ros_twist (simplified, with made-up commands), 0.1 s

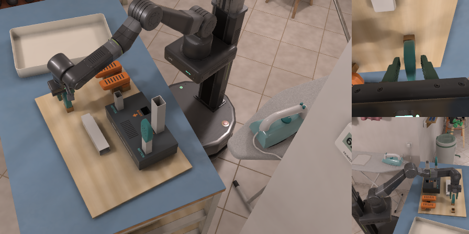R 769 -73 106, -5 -25 -97, 98 -21 0, 42. Base. Camera 1171 887 1278, -45 -40 -80, -72 69 6

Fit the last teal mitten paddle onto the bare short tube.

twist: {linear: {x: -0.001, y: -0.008, z: -0.052}, angular: {x: 0.00, y: 0.00, z: 0.00}}
gripper: {position: 0.042}
cmd_vel: {linear: {x: 0.000, y: 0.000}, angular: {z: 0.00}}
